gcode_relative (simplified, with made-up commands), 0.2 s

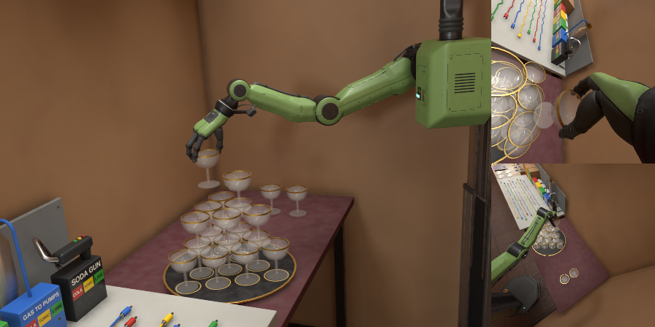R 773 -83 367, 20 -28 -94, 82 57 0, 77, tips 15 2 125, 24 94 126, 6 94 125, -10 43 55. Base. Camera 657 1489 774, 0 -96 -28, -100 2 -8

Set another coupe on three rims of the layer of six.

G91 G1 X2.1 Y47.6 Z8.5 A0.0 B0.2 C4.9 S62.5
